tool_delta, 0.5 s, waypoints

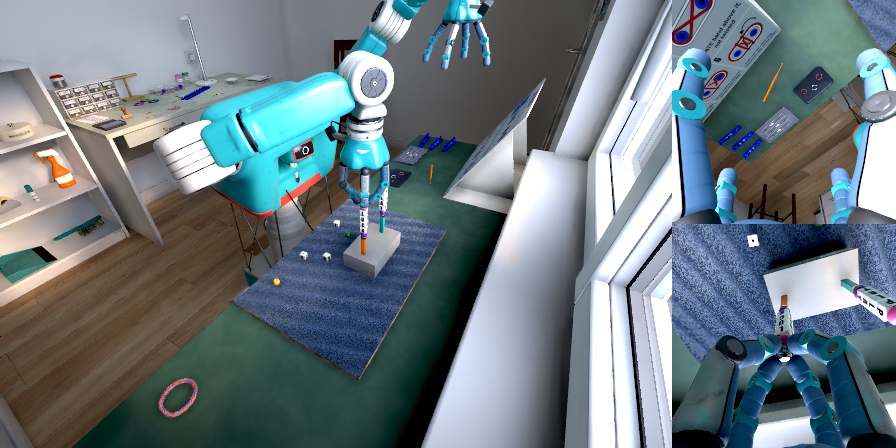R 39 321 507, 0 100 0, 100 0 -6, 11, tips 0 -12 124, 13 0 124, 0 12 124, -12 0 124. L 282 146 842, 0 100 0, -57 0 -82, 126, tips 0 73 123, 73 0 123, 0 -73 123, -73 0 123. Base. Camera 514, -3 60 80, 100 5 0

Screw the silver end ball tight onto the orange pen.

R501500501500500492489t500510495i487500493m500487493r514500492 L500500500
